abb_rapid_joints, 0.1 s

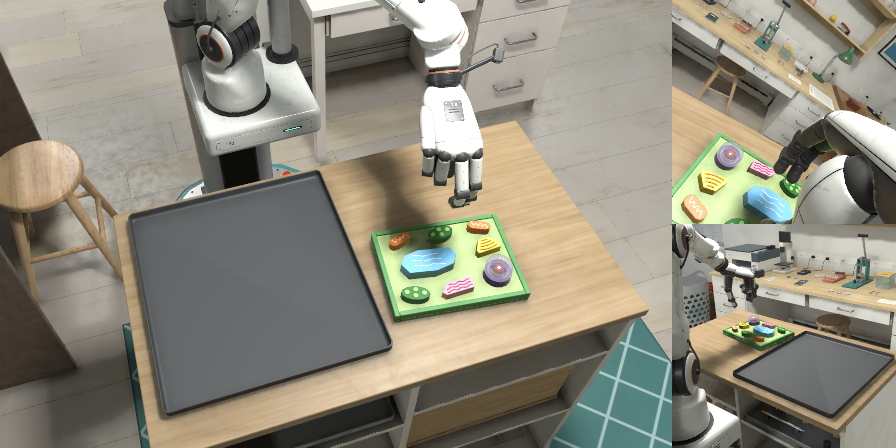R joints -36 15 95 -57 55 56, 624 305 1052, 10 -2 -100, 98 -19 10, 57, tips 21 27 176, 34 106 178, 9 106 178, -14 57 93, -30 55 85. Torso joints 475. Base. Camera 1370 -208 2040, -58 21 -79, 33 94 0
MoveAbsJ [-36.3,15.4,95.1,-56.8,55.0,56.0], vmax, fine, tool0;
g_MoveTo 57.4;
Set_thumb [21.3,27.1,176.4];
Set_index [33.5,106.1,178.4];
Set_middle [9.2,105.5,177.7];
Set_ring [-13.9,57.1,93.5];
Set_little [-30.1,55.2,84.7];
Set_torso [475.0];
Set_base [0.0,0.0,0.0];

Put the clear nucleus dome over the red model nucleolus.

Stop;
